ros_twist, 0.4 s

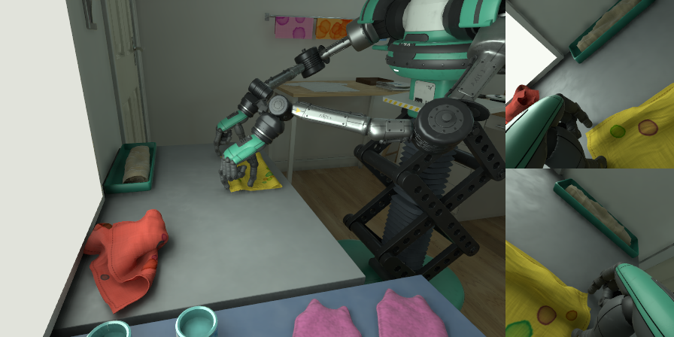R 583 -175 742, 1 -1 -100, 100 0 1, 38, tips 15 9 124, 15 79 125, 7 44 75, -10 40 66, -21 39 60. L 599 66 742, -1 0 -100, -100 1 1, 30, tips 15 -14 124, 15 -75 125, 6 -44 74, -10 -41 66, -21 -39 59. Base. Camera 734 773 1089, -22 -89 -39, -97 23 2

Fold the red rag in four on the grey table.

right_twist: {linear: {x: 0.008, y: 0.025, z: 0.084}, angular: {x: 0.00, y: 0.01, z: 0.24}}
right_gripper: {position: 0.028}
right_thumb: {thumb_x: 0.000, thumb_y: 0.009, thumb_z: 0.000}
right_index: {index_x: 0.000, index_y: -0.014, index_z: 0.000}
right_middle: {middle_x: 0.000, middle_y: 0.000, middle_z: 0.000}
right_ring: {ring_x: 0.000, ring_y: 0.000, ring_z: 0.000}
right_little: {little_x: 0.000, little_y: 0.000, little_z: 0.000}
left_twist: {linear: {x: 0.015, y: 0.037, z: 0.085}, angular: {x: 0.00, y: 0.01, z: -0.10}}
left_gripper: {position: 0.023}
left_thumb: {thumb_x: -0.002, thumb_y: 0.000, thumb_z: 0.000}
left_index: {index_x: -0.002, index_y: -0.008, index_z: -0.001}
left_middle: {middle_x: 0.000, middle_y: -0.001, middle_z: -0.001}
left_ring: {ring_x: 0.000, ring_y: 0.003, ring_z: 0.002}
left_little: {little_x: 0.000, little_y: 0.000, little_z: 0.000}
cmd_vel: {linear: {x: 0.000, y: 0.000}, angular: {z: 0.000}}
